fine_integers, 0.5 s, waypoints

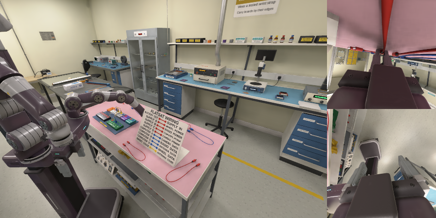R 310 -273 298, 0 0 -100, 0 -100 0, 94. L 688 381 18, 81 -10 -58, 12 99 0, 12. Base. Camera 715 -680 773, -2 88 -47, 100 1 -3
30970,-27329,29771,31410,2,-23,9400,68790,38059,1846,1302,21839,-735,1151,0,0,0

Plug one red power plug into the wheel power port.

30977,-27323,29764,31421,2,-25,9400,67907,38453,6538,181,22065,-1183,0,12,-10,1
